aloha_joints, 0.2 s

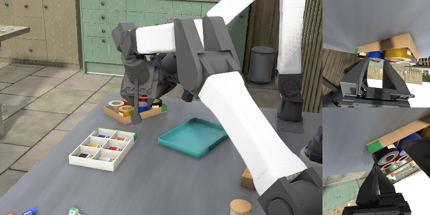R joints 7 6 129 6 101 41, 452 -252 26, 64 -11 -76, 49 81 31, 3. L joints 44 60 44 38 63 -29, 468 -169 33, 10 -71 -70, 99 13 0, 44. Camera 142 748 414, 26 -89 -37, -96 -29 3
[0.763, 1.039, 0.765, 0.657, 1.107, -0.509, 0.59, 0.131, 0.104, 2.245, 0.106, 1.760, 0.714, 0.04]

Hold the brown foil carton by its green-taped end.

[0.763, 1.038, 0.767, 0.655, 1.107, -0.509, 0.54, 0.131, 0.104, 2.245, 0.106, 1.760, 0.714, 0.02]
